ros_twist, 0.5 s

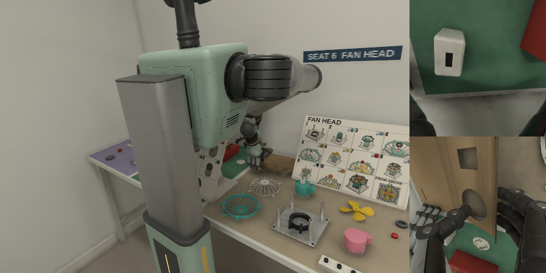R 480 39 47, 41 1 -91, -91 -1 -41, 32, tips 0 -18 144, 23 32 147, 0 32 147, -23 32 146. L 632 192 16, 0 17 -99, -2 99 17, 126, tips 0 102 125, 23 -103 128, 0 -103 128, -23 -103 128. Base. Camera -481 -543 655, 66 65 -37, 66 -74 -12

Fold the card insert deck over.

right_twist: {linear: {x: 0.131, y: 0.002, z: 0.125}, angular: {x: 0.01, y: 0.07, z: 0.00}}
right_gripper: {position: 0.030}
right_thumb: {thumb_x: 0.000, thumb_y: 0.000, thumb_z: 0.000}
right_index: {index_x: 0.000, index_y: 0.000, index_z: 0.000}
right_middle: {middle_x: 0.000, middle_y: -0.003, middle_z: -0.002}
right_ring: {ring_x: 0.000, ring_y: -0.005, ring_z: 0.000}
left_twist: {linear: {x: 0.000, y: 0.000, z: 0.000}, angular: {x: 0.00, y: 0.00, z: 0.00}}
left_gripper: {position: 0.126}
left_thumb: {thumb_x: 0.000, thumb_y: 0.000, thumb_z: 0.000}
left_index: {index_x: 0.000, index_y: 0.000, index_z: 0.000}
left_middle: {middle_x: 0.000, middle_y: -0.001, middle_z: -0.002}
left_ring: {ring_x: 0.000, ring_y: 0.000, ring_z: 0.000}
cmd_vel: {linear: {x: 0.000, y: 0.000}, angular: {z: 0.000}}
